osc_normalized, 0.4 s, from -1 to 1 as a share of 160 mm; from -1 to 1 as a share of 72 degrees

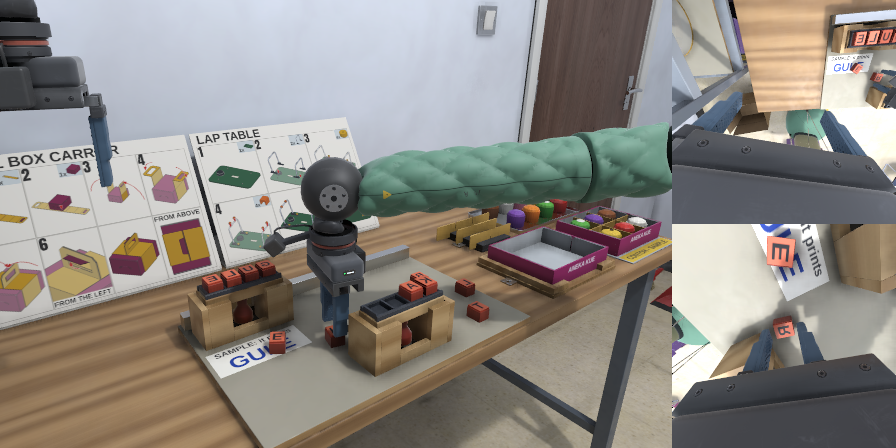R 730 122 831, 0 0 -100, 100 8 0, 36. L 681 456 1096, 0 0 -100, 0 -100 0, 110. Camera 122 310 1227, 89 -28 -35, -30 -95 -1

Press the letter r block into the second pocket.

[0.005, 0.000, -0.087, 0.000, 0.000, 0.000, 0.35, 0.000, 0.000, 0.000, 0.000, 0.000, 0.000, -1.00]
